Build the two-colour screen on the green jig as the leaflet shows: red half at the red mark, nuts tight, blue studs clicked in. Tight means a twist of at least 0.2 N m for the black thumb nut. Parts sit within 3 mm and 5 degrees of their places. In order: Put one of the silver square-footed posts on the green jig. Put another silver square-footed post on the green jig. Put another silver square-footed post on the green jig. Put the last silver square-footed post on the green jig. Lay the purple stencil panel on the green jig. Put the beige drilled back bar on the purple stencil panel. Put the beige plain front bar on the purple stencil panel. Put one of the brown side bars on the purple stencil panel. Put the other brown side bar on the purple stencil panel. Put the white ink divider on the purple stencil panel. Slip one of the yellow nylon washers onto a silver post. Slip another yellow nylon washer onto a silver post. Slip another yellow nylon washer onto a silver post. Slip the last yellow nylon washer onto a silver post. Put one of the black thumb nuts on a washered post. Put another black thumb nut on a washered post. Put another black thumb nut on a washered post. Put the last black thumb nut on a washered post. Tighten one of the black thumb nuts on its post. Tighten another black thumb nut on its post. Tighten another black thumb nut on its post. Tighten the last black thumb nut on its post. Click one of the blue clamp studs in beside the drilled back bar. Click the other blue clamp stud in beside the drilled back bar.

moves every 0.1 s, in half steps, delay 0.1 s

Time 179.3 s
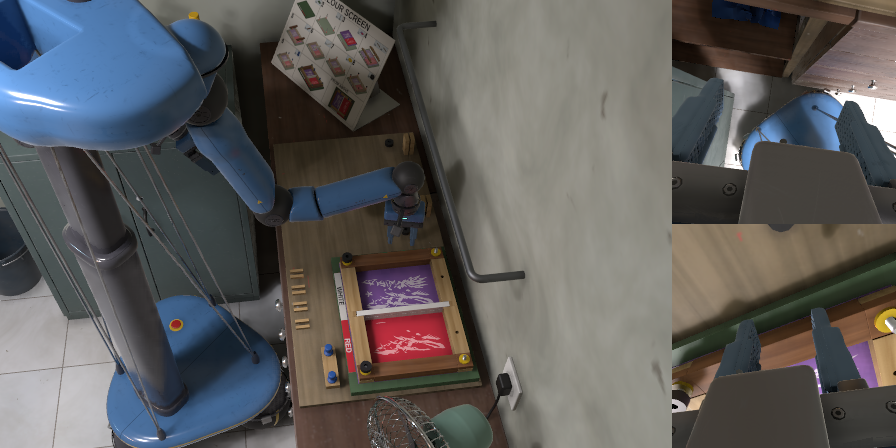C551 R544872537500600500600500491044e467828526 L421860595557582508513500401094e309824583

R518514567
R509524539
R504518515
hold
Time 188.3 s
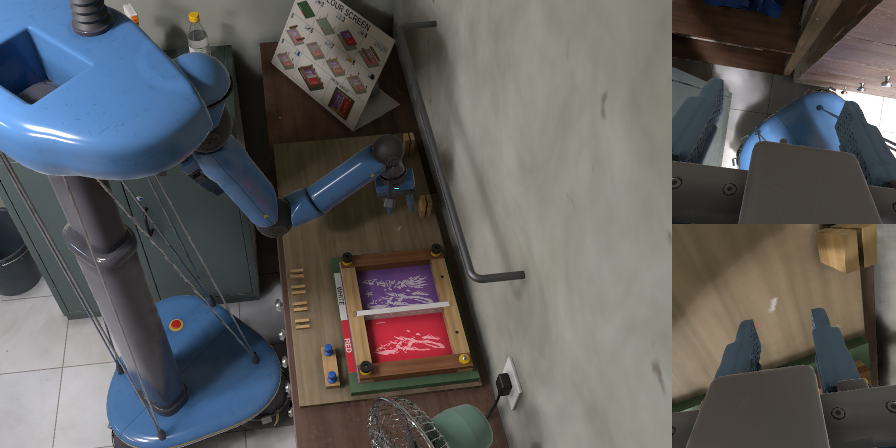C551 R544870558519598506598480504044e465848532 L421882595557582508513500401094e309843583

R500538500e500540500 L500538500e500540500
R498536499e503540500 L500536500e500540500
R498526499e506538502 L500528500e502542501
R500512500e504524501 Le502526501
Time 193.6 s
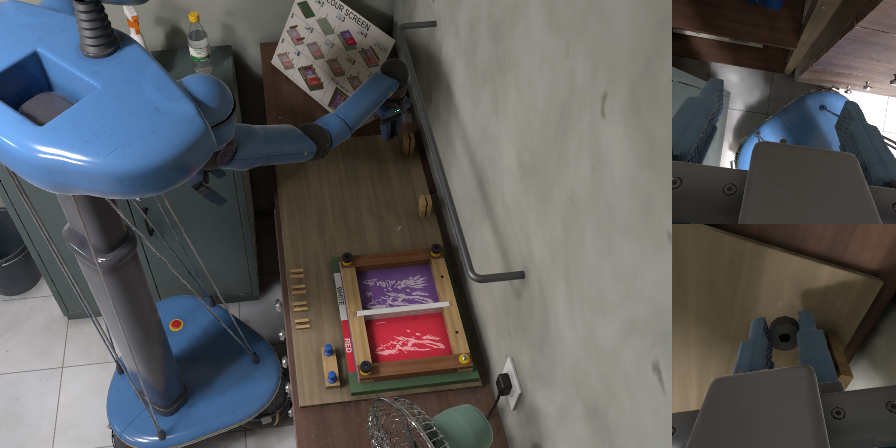C551 R540875635501600501583499556024e486827576 L421892595557582508513500401094e309856583

R520478413507500490500
R524496397509498487500
R525500393508498486500
R525502393505500486500
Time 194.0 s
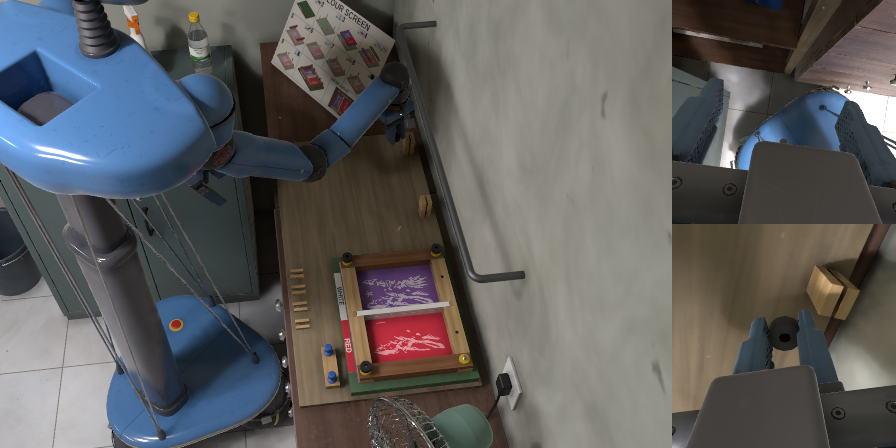C551 R544867619509599507582489557024e483838565 L421892595557582508513500401094e309856583

R524502394505500486500
R524500397504500488500
R524500397501500488500
R524500394500500490500
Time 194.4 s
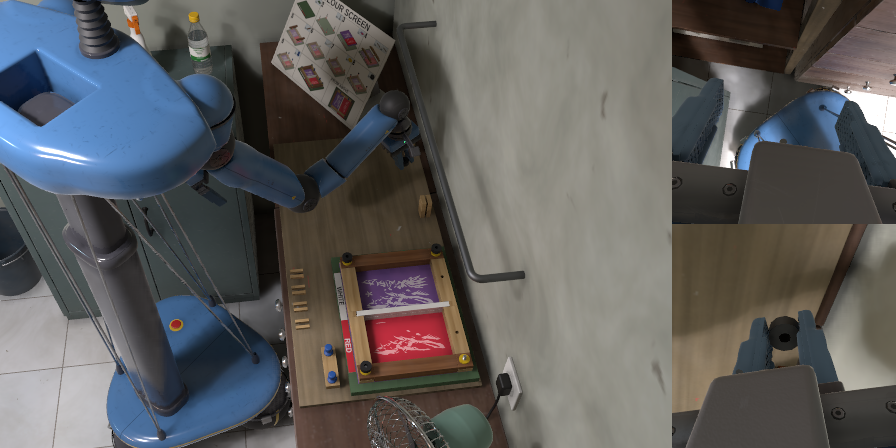C551 R549867596519598511580478556024e479848551 L421892595557582508513500401094e309856583

R524500394499500492500
R523500396496500492500
R523500396496500492500
R523498396495500494500
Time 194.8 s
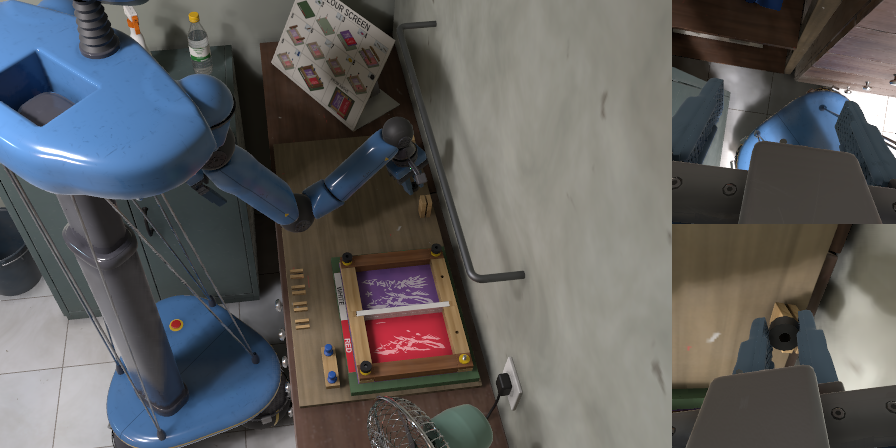C551 R554867572525596510578473557024e477853540 L421892595557582508513500401094e309856583

R521500395493500495500
R521500395492500497500
R521500395492500497500
R521500395491500499500
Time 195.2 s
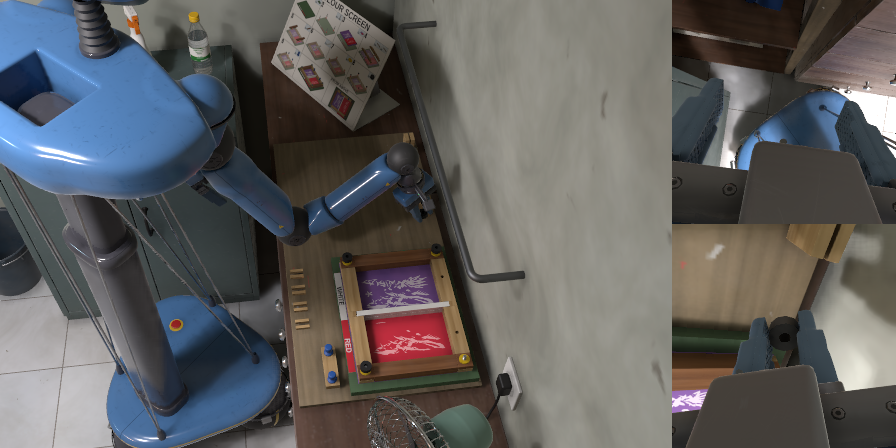C551 R559867549529595507577473558024e476855531 L421892595557582508513500401094e309856583

R518500395492500501500
R518498395493500503500
R521498395493502503500
R521498395492502504500
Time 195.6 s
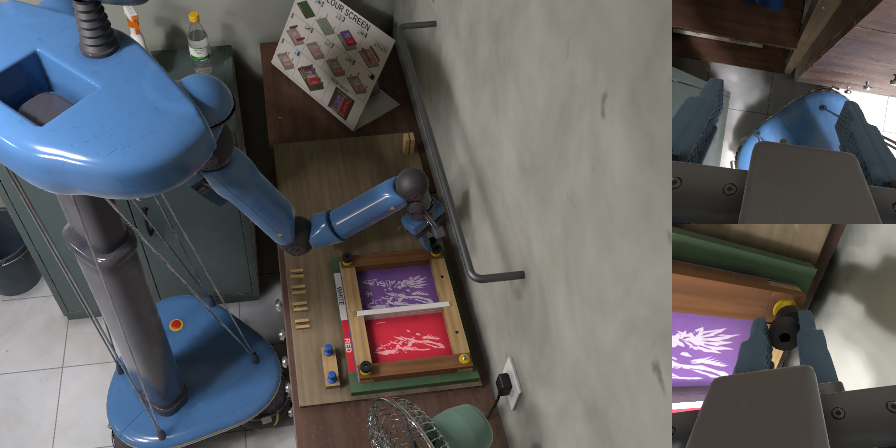C551 R563867526528596502577476560024e479854523 L421892595557582508513500401094e309856583

R518500395493500507500
R518500395494500508500
R518500395496500509500
R518498395497500510500
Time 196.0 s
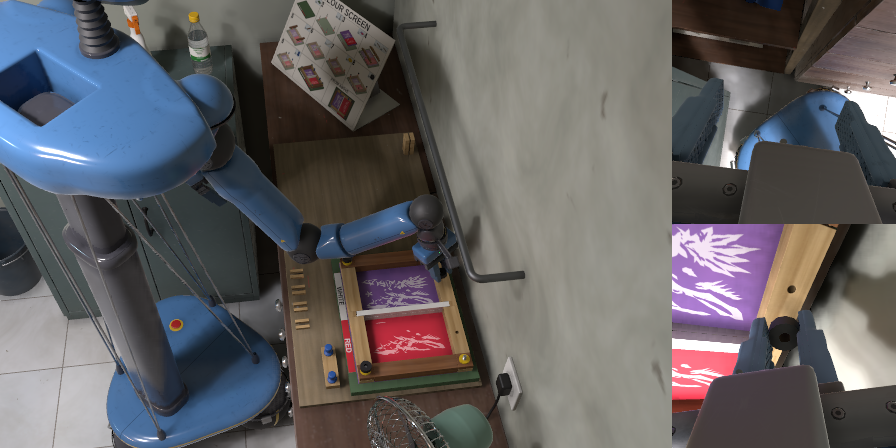C551 R567867502524597497578483560024e485850514 L421892595557582508513500401094e309856583

R517498397499500512500
R515500396500498514500
R515500396501498516500
R516498398501500516500
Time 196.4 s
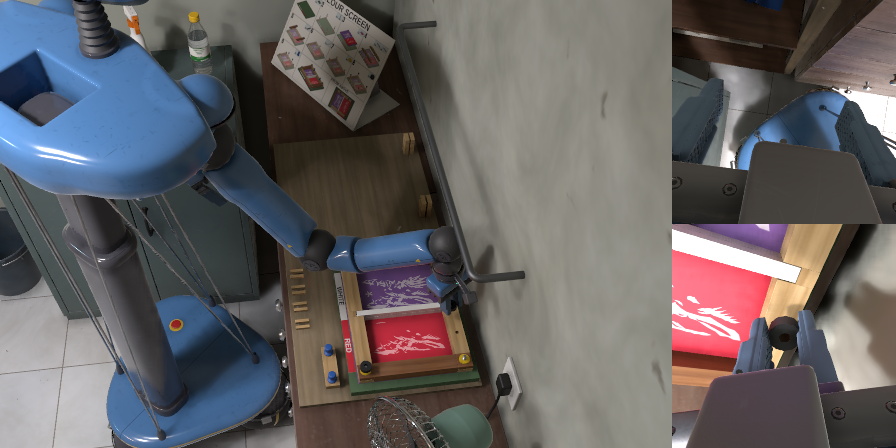C551 R571867479514599497579491561024e493842503 L421892595557582508513500401094e309856583

R515498403501500516500
R511502422502500514500
R508504447501500508500
R506502475
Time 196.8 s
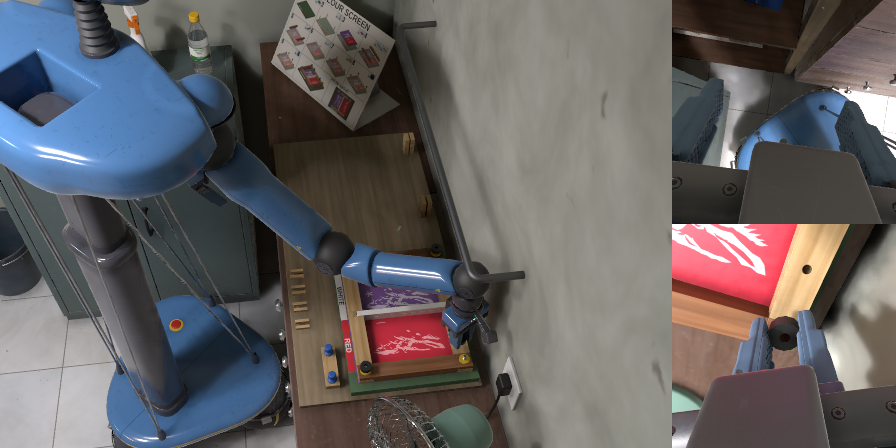C551 R573868458501600500579499561024e502828491 L421892595557582508513500401094e309856583

R502500494
R500500500500500500500
hold
hold
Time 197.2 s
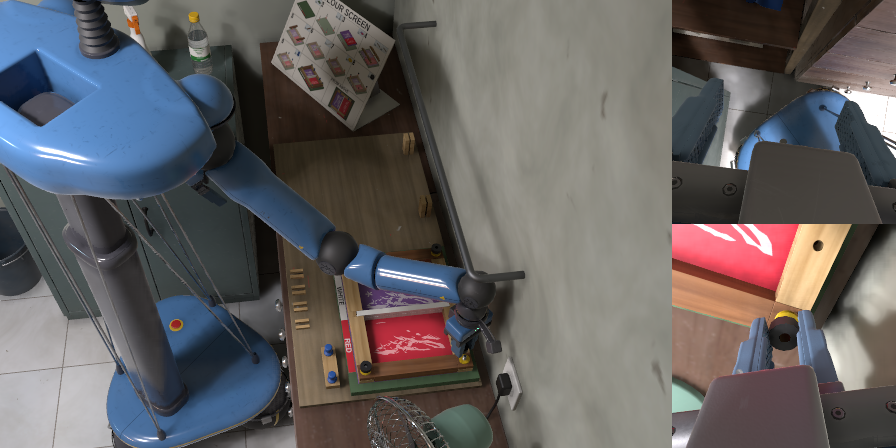C551 R574868455500600500579500561024e503825489 L421892595557582508513500401094e309856583

R506504492
R510510485
R508512489
R503512495
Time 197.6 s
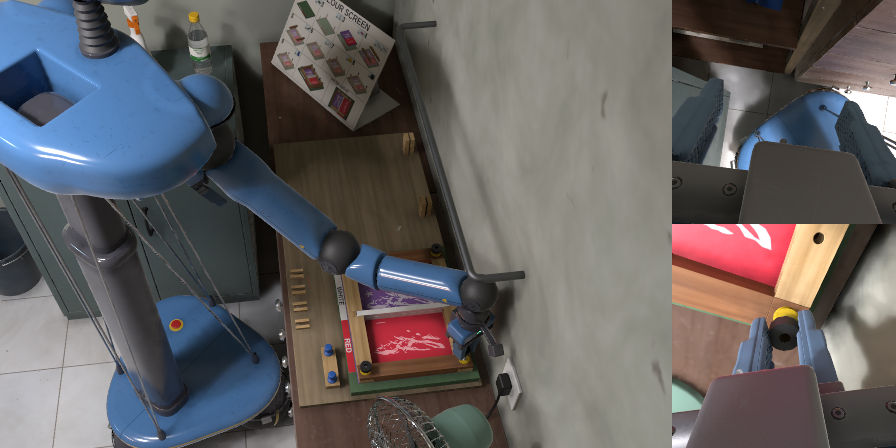C551 R575869453500600500579500561024e504823488 L421892595557582508513500401094e309856583

R500516500
R499520502
R499514502
hold
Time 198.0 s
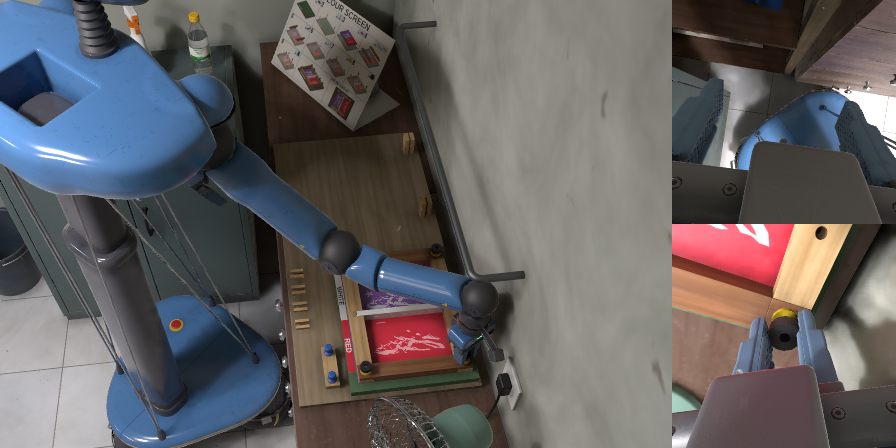C551 R576873453500600500579500561024e504823488 L421892595557582508513500401094e309856583

hold
R500502500500500500520
hold
hold
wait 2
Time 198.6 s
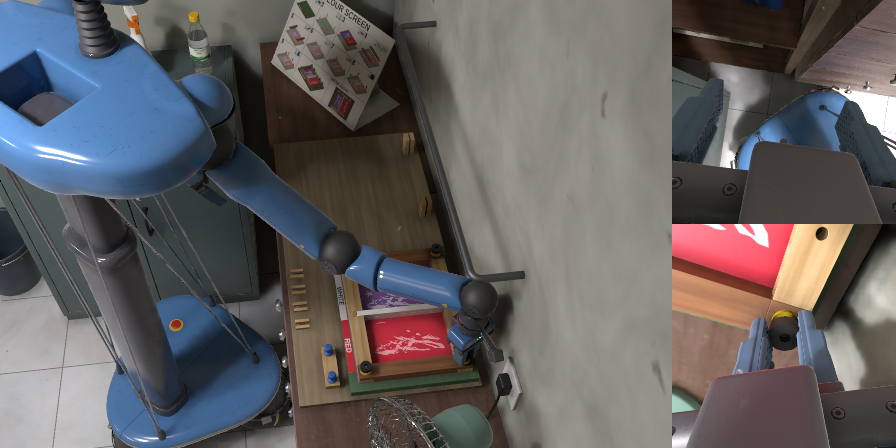C551 R576873453500600500579500561028e504823488 L421892595557582508513500401094e309856583

hold
hold
hold
R498488506 L499486502
R493468517500500497500 L502464504500498500500
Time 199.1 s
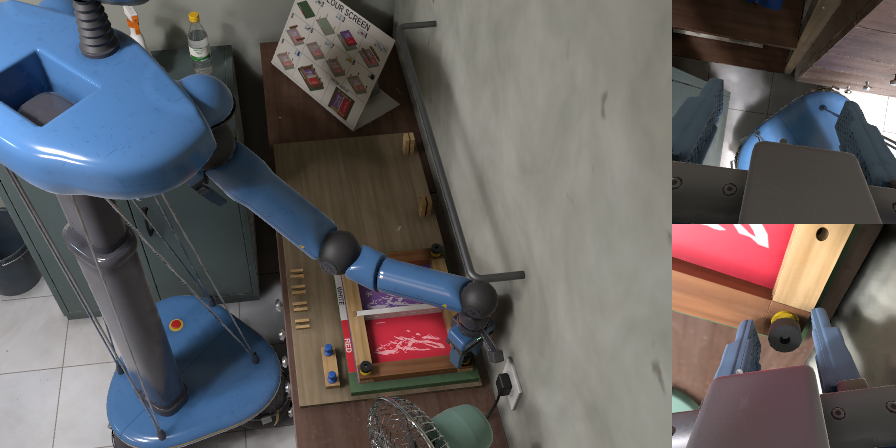C551 R576874453500600500579500561044e504823488 L421892595557582508513500401094e309856583

R485466538501502491500 L509454521496490502500
R475484563502506484500 L521460549492480504500
R465496583501506481494 L531468571489472505460
R460500594501506481500 L537474583488466506460
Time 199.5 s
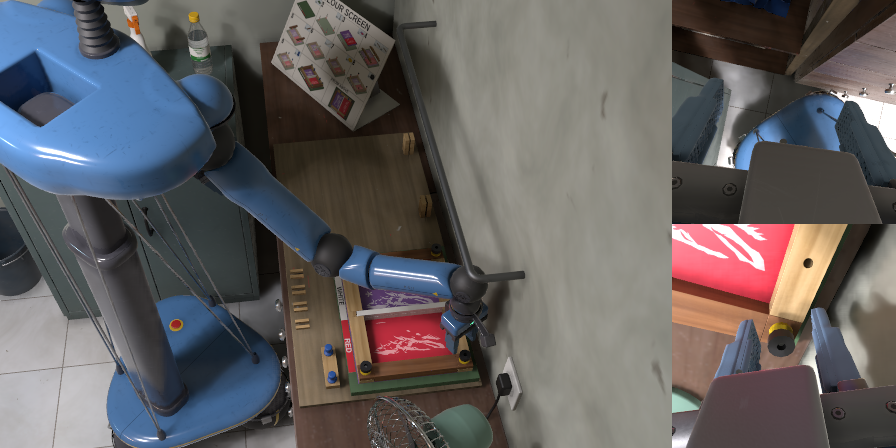C551 R573868461508600500580494560044e499833493 L423884600555583510521498402094e316859581

R458500597504508481500 L541478588487462508460
R458498600506508482500 L539478589487460508500
R458498600507506483500 L539476589488462506500
R456498599510506485500 L538476588488462506460
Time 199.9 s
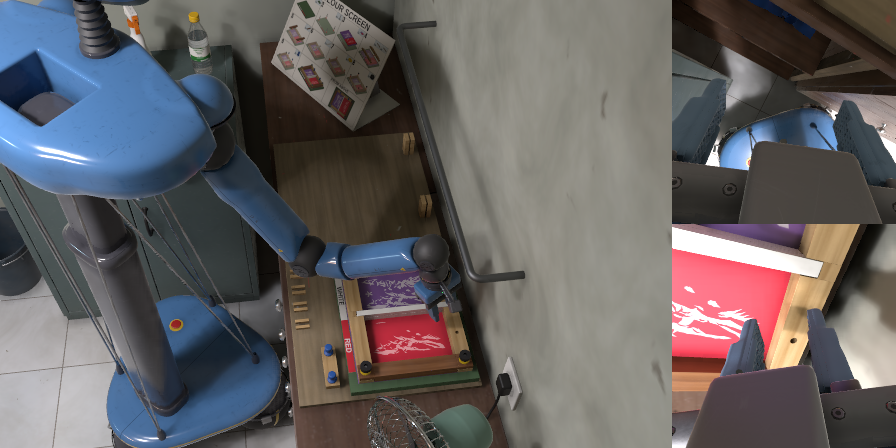C551 R564867482522597501581481555038e485849505 L432879619547587515547490412083e339864583

R455498601513506489500 L538476588487462508470
R457498602514506490500 L538476588487462508500
R457500602516506492500 L539476587488462506500
R455500601515506493500 L539476587488462506500
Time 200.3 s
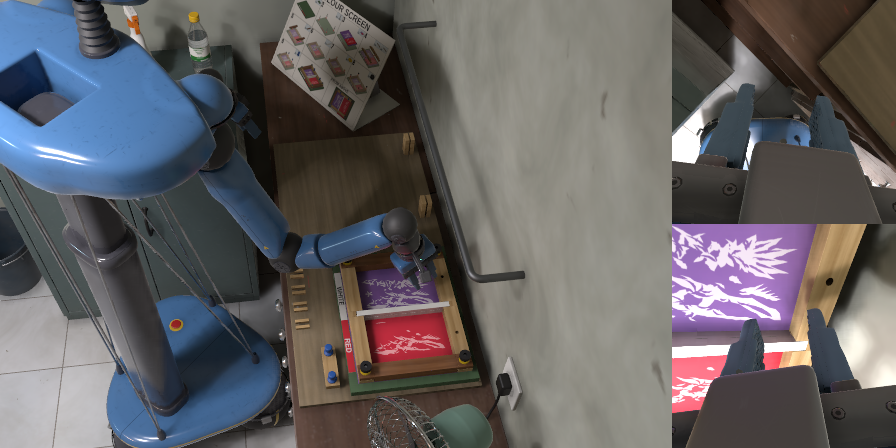C551 R555867504532594507581469549038e472857514 L440874639537591518571485431040e361864594

R454498602515506496500 L539476587488462506500
R452498601516504499500 L537476586488462506500
R452498601516504502500 L535476579488466506500
R452498601518504503500 L528480561489472505500
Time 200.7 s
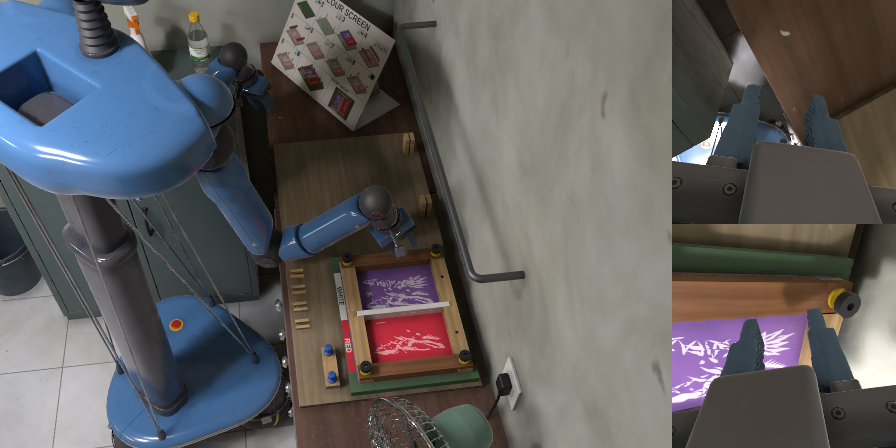C551 R545866526537592515582461542038e460862520 L449869658527595518588483456038e379857608

R452498601517504504500 L519488543493480503500
R452498601515504506500 L509494519
R452498598514502508500
R452498598511502508500 L498498499
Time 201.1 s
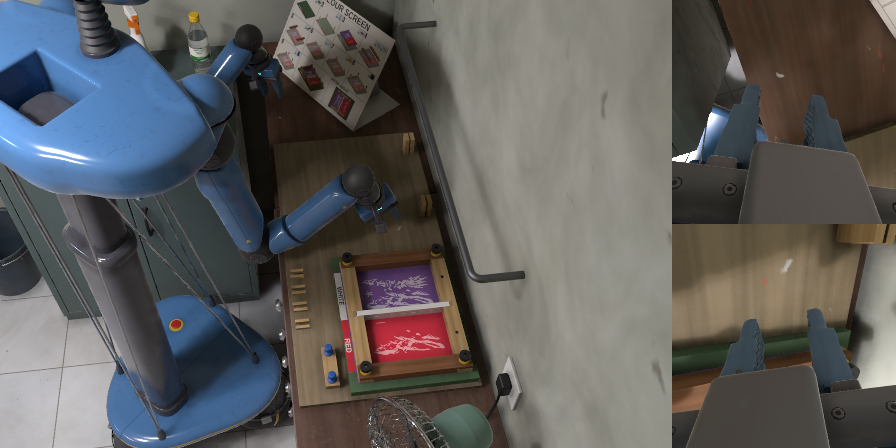C551 R535866548535591524584458534038e453863525 L454866668522596516594484471038e387851617

R451498600511502508500
R452498601510502510500
R452500601509504509500
R451500600507504510500
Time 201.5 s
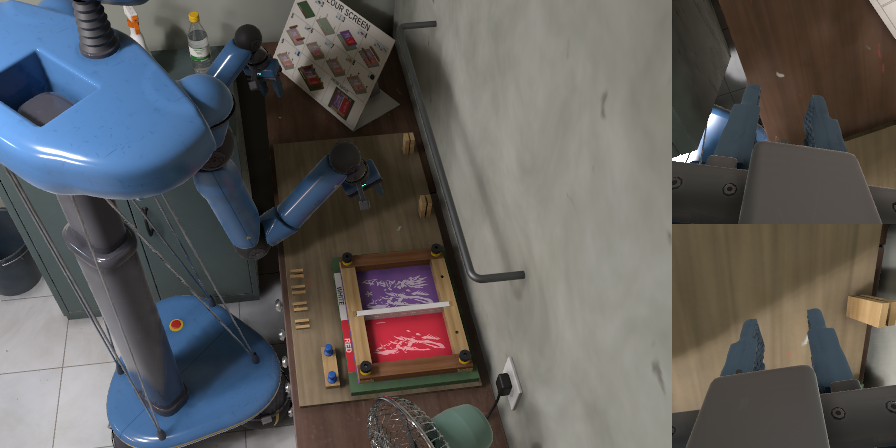C551 R524865570530590531587461529038e450864528 L454866668522596517594484471038e387852616

R449498599506504509500
R452498598504504508500
R452498598503504510500
R452498598503504510500
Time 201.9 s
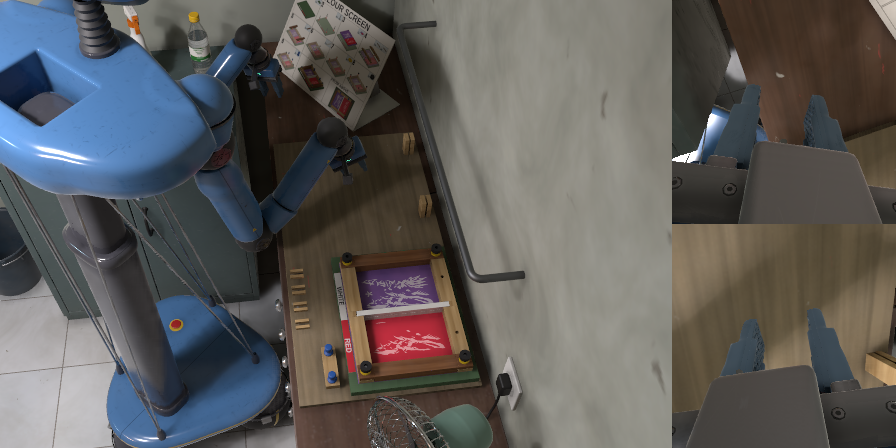C551 R514865592526591533590465525038e451863534 L454866668522596517594484471038e387852616

R452498598501504508500
R453498597499504509500
R456498589500504507500
R463498572499504504500
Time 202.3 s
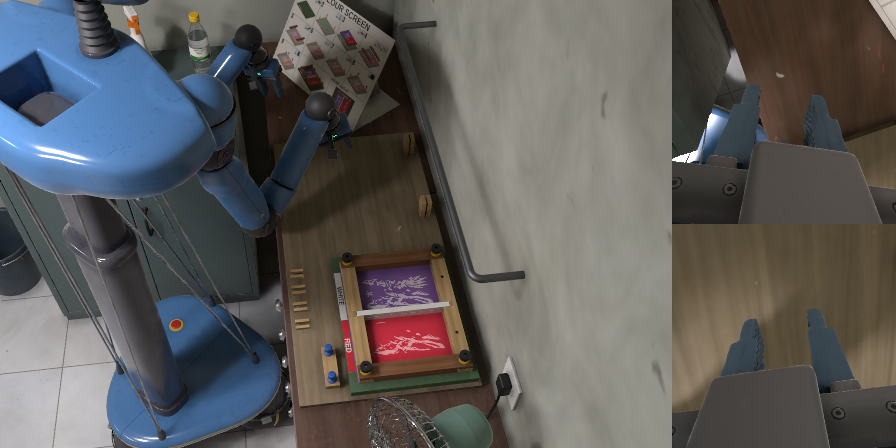C551 R503865613521592532593471521038e453860545 L454866668522596517594484471038e387852616

R475498549499502504500
R488498523
R497500505
hold
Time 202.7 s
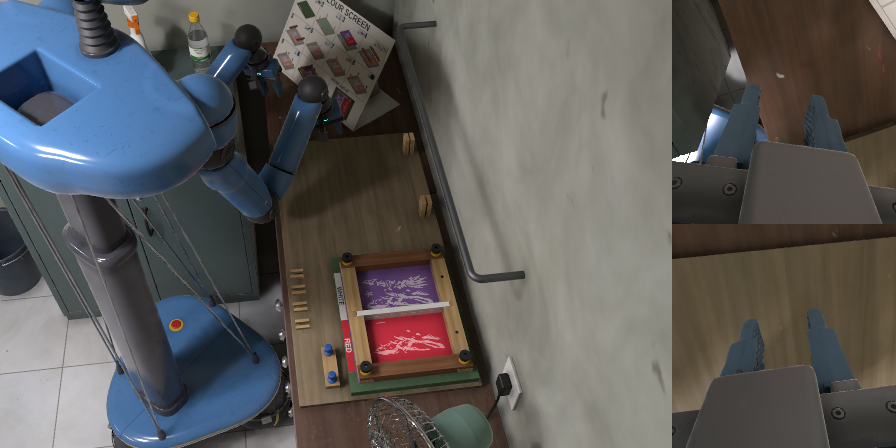C551 R498865625519593531595474520038e454858552 L454866668522596517594484471038e387852616

hold
hold
hold
B498497494
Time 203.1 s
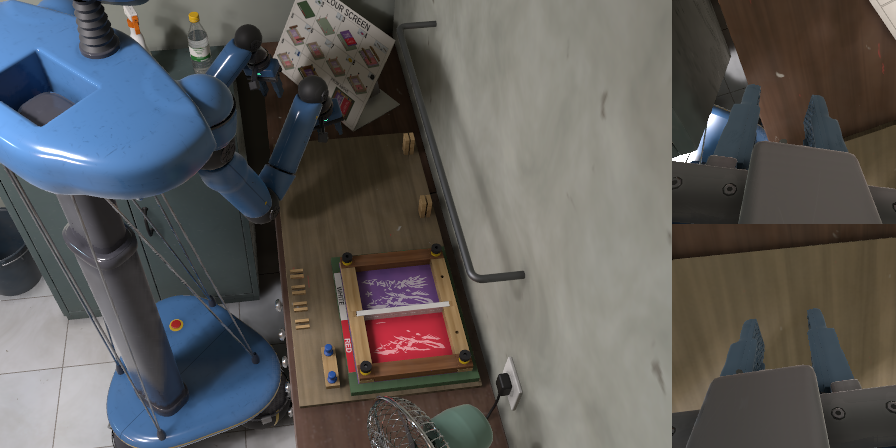C551 R498865625519593531595474520038e453858552 L454866668522596517594484471038e387852616

B492491481
B483483465
B476476452
B471471441
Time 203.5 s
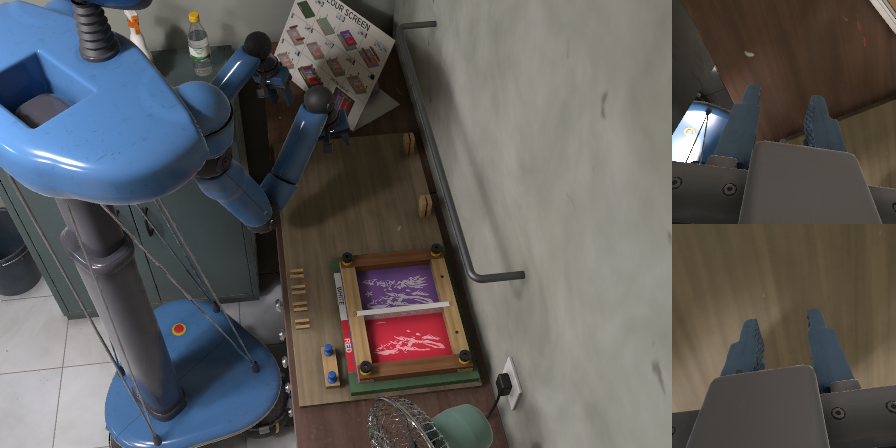C551 R505865610521593529596474513038e455858542 L464867657523596514592483464038e392852611

B469469435
B468469433
R497498505 B470471437
B474475445
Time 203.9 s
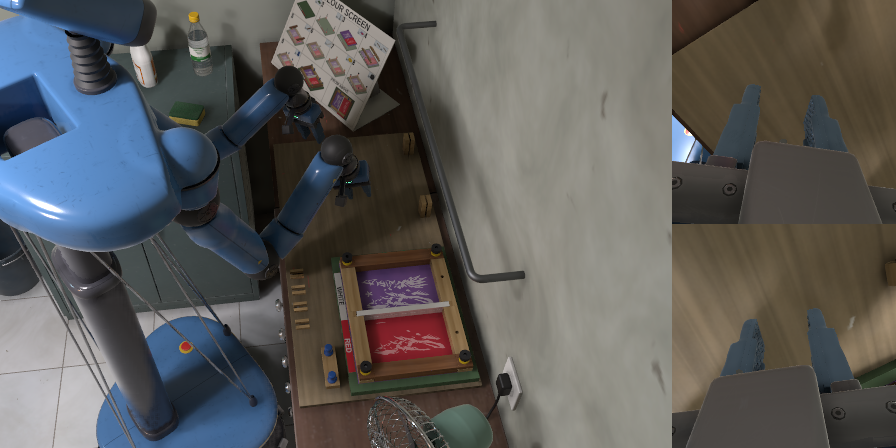C551 R519865562526593525596475493038e456858509 L488866616526596510583484446038e408852588

B480480457
B487487472
B494494486
B499493488
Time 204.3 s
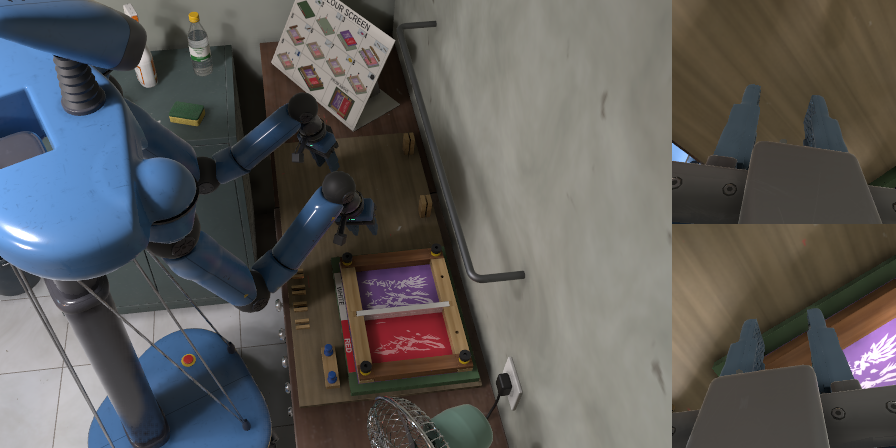C551 R521865536529593523595474483038e453858487 L497865592527596508576484437038e416852571

B500484477
B499473462
B498463449
B497456439
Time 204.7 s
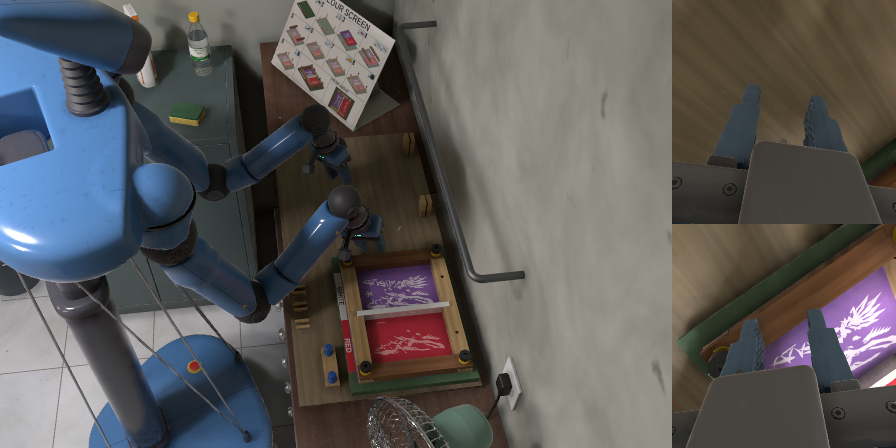C551 R527865519531593518593474475038e454858476 L508866577528596504570483431038e423852563

B496453434
B496455434
B496459440
B497466449
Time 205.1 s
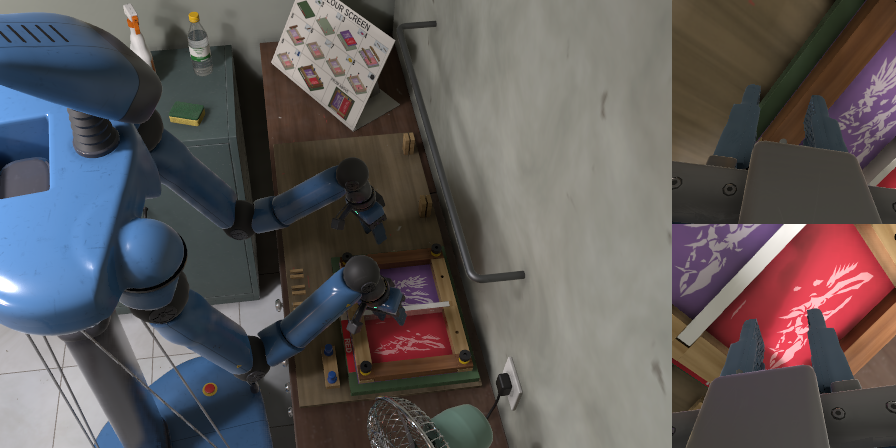C551 R536865468534593513586475456038e456858443 L529866529527596500555484418038e443852535

B498474461
B499485476
hold
hold
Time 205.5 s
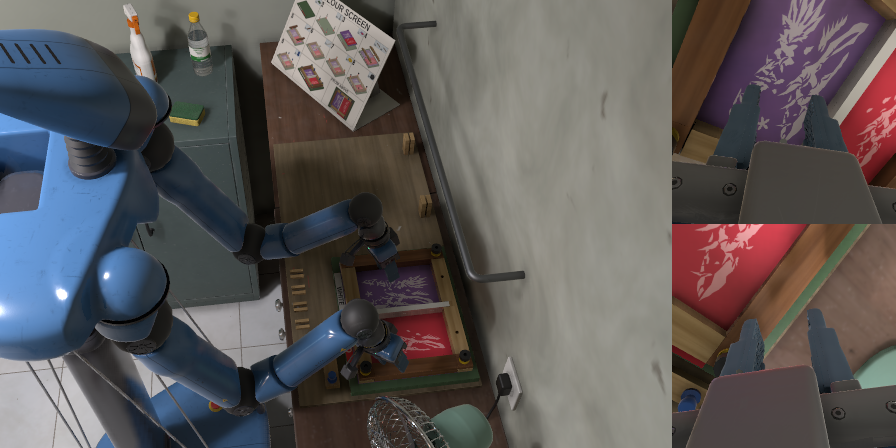C551 R536865443535593510582475448038e453858424 L535866505527596497547484413038e451852516

hold
hold
hold
hold
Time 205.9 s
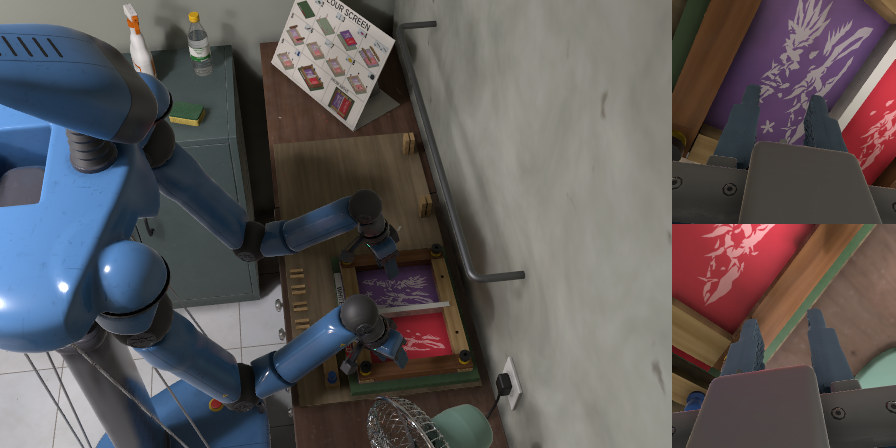C551 R536865446535593509582474448038e453858424 L535866508527596496547483413038e451852516

hold
hold
hold
hold
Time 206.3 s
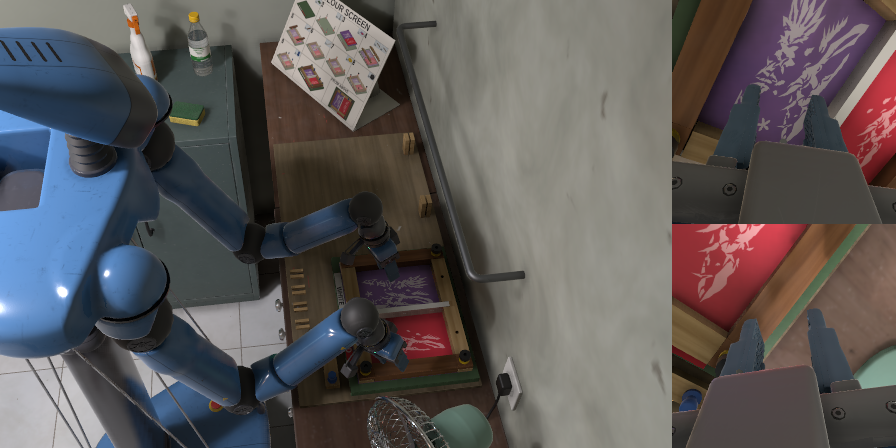C551 R536865445535593509582474448038e453858424 L535866506527596497547484413038e451852516

R522502503499500504500 L516500512499498504500
R546504508497500510500 L534502524500494510500
R570506513496500517500 L552504537501492513500
R583508518495502521500 L564508545501492516500
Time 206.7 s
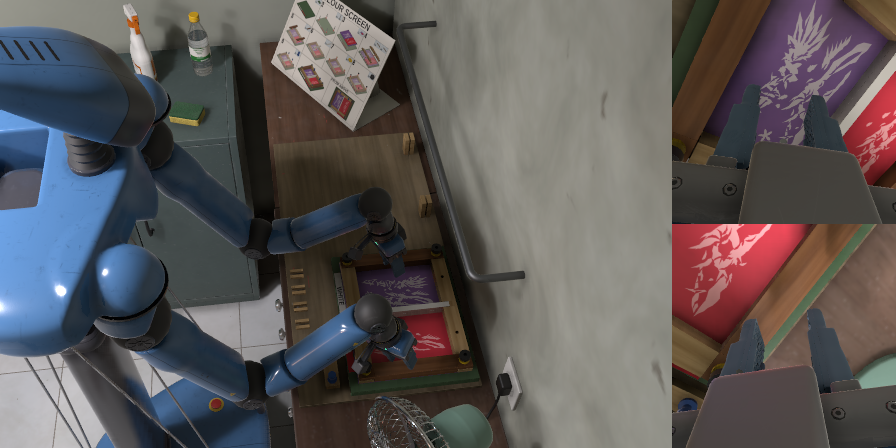C551 R543865446530595508583478448038e459856425 L540866510523597497550486415038e455849517

R588508521494502523500 L567506550502490518500
R585506519493500524500 L566504549500490517500
R574504516495500521500 L557502543500490514500
R567502513496502517500 L551500539501492513500
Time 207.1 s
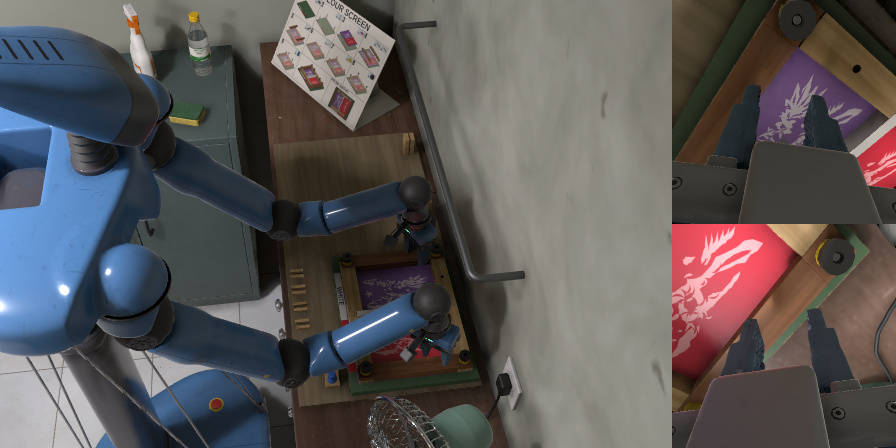C551 R562868450512599503585491449038e480841430 L554868521509600499557494418038e471836521

R562502512495500514500 L546500532502494511500
R553502511496500512500 L540500531501494508500
R540502509499500509500 L528502523501496506500
R520500507499500504500 L515500510500498503500
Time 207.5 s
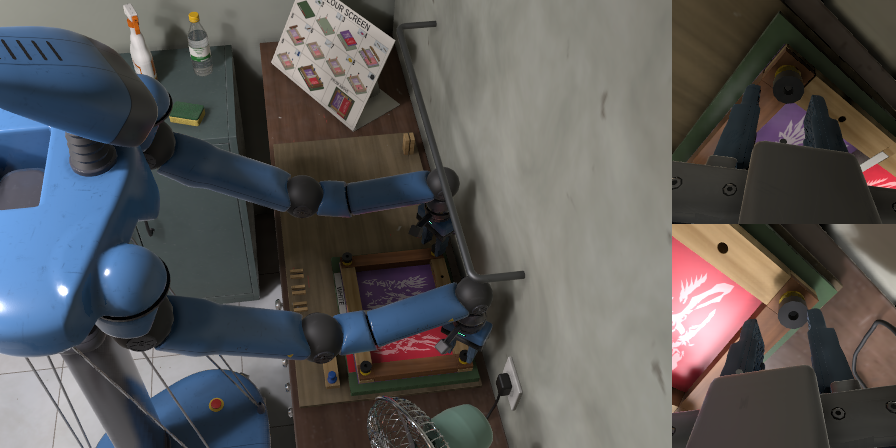C551 R574869452501600500586499448038e495821433 L564869528501600500562499421038e483819524

R503498502
hold
hold
hold
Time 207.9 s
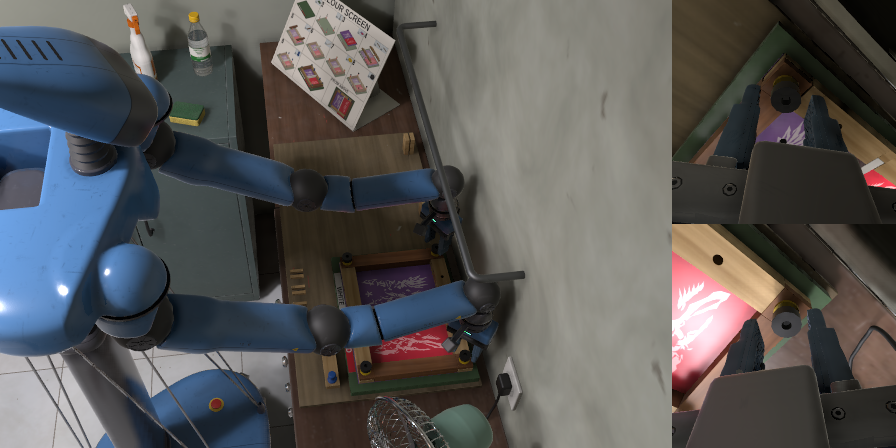C551 R576868453500600500586500448038e498815434 L565869529500600500562500422038e485814525

hold
R501500498
L501500498
hold
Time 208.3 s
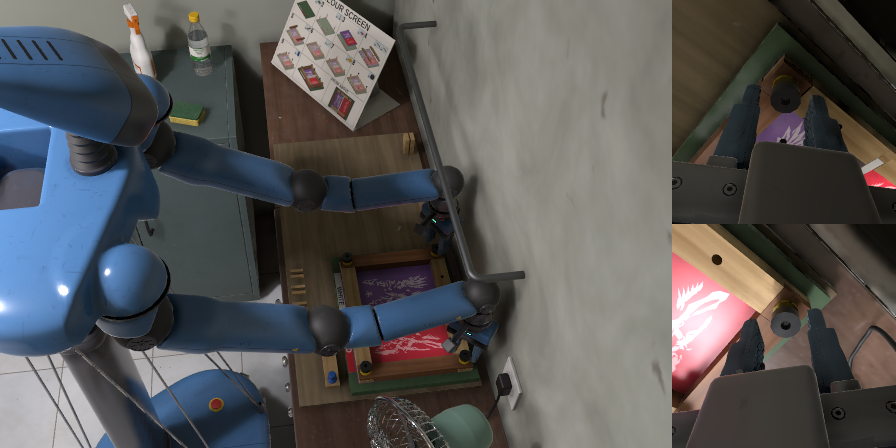C551 R576869453500600500586500448038e498815434 L565869529500600500562500422038e485814525

hold
hold
R500502500500482500500 L499502502500480500500
R500504500500460500500 L499504502500460500500
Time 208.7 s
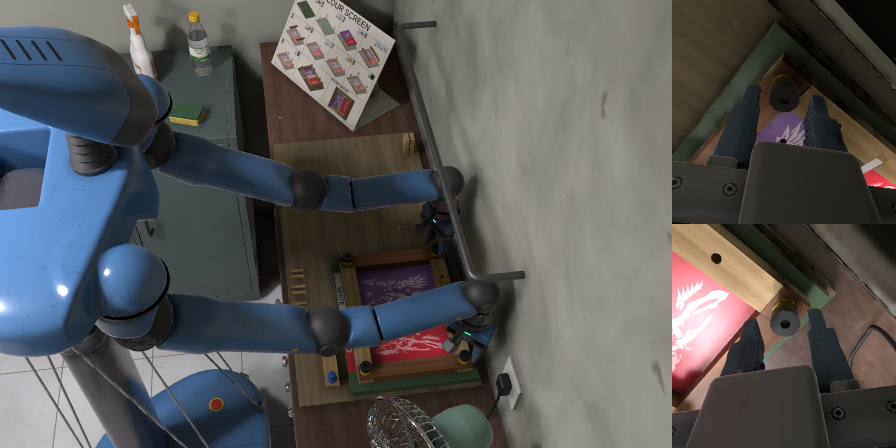C551 R576869453500600500587500450038e498815434 L565869528500600500564500423038e485814525

R500506500500442500500 L500506500500442500500
R498510499500428500500 L500508500500428500500
R498510499500422500500 L500508500500422500500
R500510500500420500500 L500508500500420500500
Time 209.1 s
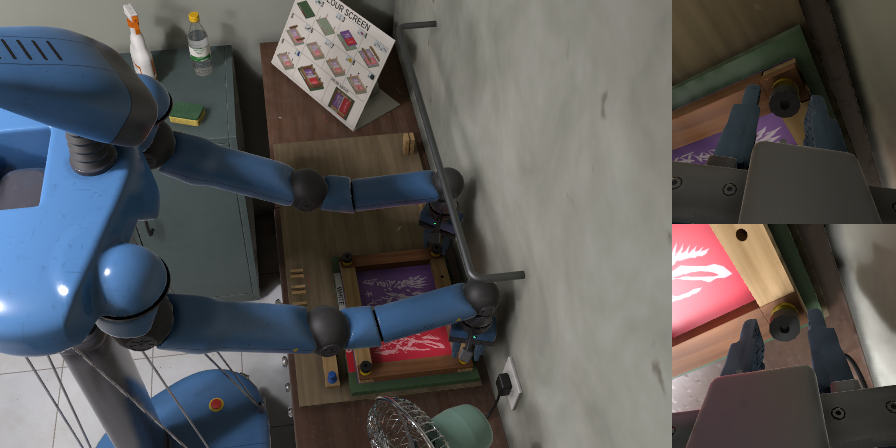C551 R576871453500600500600500495038e498815434 L565870529500600500592500461038e485814525

R500508500501420498500 L500508500502420501500
R500508500501424498500 L500508500502424501500
R500508500498440499500 L500506500501440498500
R500504500498458499500 L500504500501458498500
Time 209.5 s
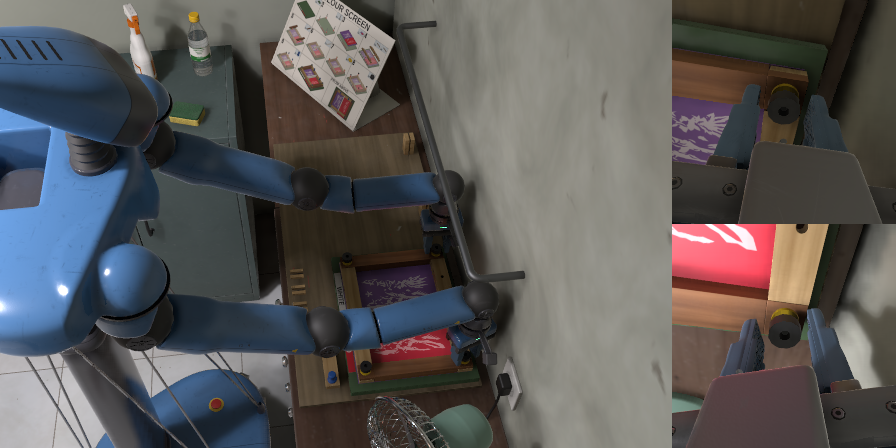C551 R576873453500600500586500551038e498816434 L565872529499600500598501518038e486813525

R500500500500478500500 L500502500500478500500
hold
hold
L500500500500500500500
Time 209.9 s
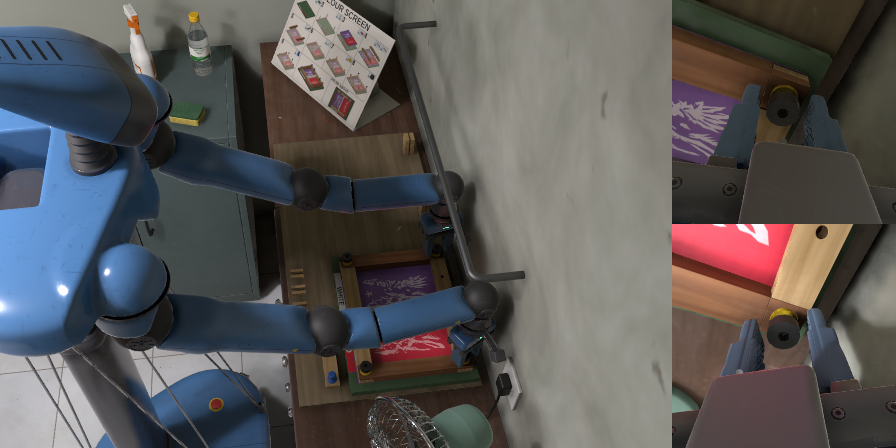C551 R576873453500600500578500563038e498815434 L566873529500600500595500532038e486813525

R498500499
hold
hold
hold
L497498500
